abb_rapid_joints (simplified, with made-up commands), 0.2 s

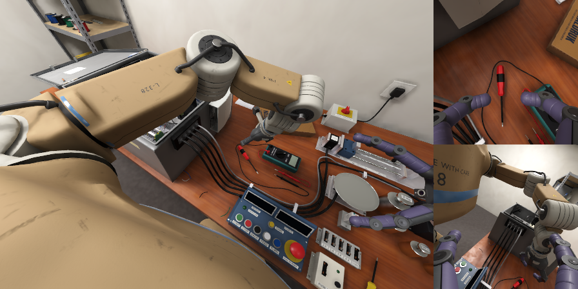R joints 49 48 -30 109 -62 47 121, 318 -112 1103, -26 96 -10, 87 28 41, 126, tips 0 -74 146, 0 74 147. L joints 98 -10 -113 64 -85 -6 -47, 485 126 880, 30 32 -90, 84 -54 9, 38, tips 0 27 130, 0 -27 131. Torso joints 479. Camera 86 39 1341, 51 34 -79, 55 -84 0
T_ROB_R: MoveAbsJ [49.0,47.5,-30.4,108.7,-62.5,46.7,121.4], v10, fine, tool0;
T_ROB_R: g_MoveTo 126.1;
T_ROB_R: Set_thumb [0.0,-74.4,146.1];
T_ROB_R: Set_index [0.0,73.6,146.7];
T_ROB_L: MoveAbsJ [98.3,-10.3,-112.8,64.1,-84.5,-5.8,-46.8], v10, fine, tool0;
T_ROB_L: g_MoveTo 37.8;
T_ROB_L: Set_thumb [0.0,27.5,130.0];
T_ROB_L: Set_index [0.0,-26.9,130.7];
Set_torso [478.5];

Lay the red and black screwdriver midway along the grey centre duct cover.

T_ROB_R: MoveAbsJ [49.0,47.5,-30.3,108.7,-62.5,46.7,121.4], v10, fine, tool0;
T_ROB_L: MoveAbsJ [98.3,-10.3,-112.8,64.1,-84.5,-5.7,-46.9], v10, fine, tool0;
T_ROB_L: g_MoveTo 38.3;
T_ROB_L: Set_thumb [0.0,27.2,130.3];
T_ROB_L: Set_index [0.0,-26.5,130.6];
